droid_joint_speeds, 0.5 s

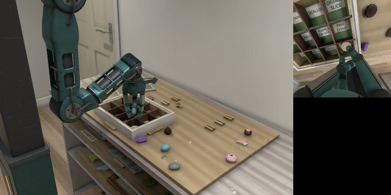R joints -1 -12 127 28 -84 140, 350 58 109, 2 1 -100, -69 -72 -2, 38, tips 0 35 135, 19 11 162, -21 12 163. Torso joints 806. Base. Camera -258 -804 694, 55 71 -45, 79 -62 -1

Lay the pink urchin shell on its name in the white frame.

[0.00, 0.00, 0.01, 0.00, -0.01, 0.01, 0.75, 0.000, 0.000, 0.000, 0.014, 0.007, 0.003, -0.013, 0.008, 0.000, 0.000, 0.000, 0.000, 0.000]
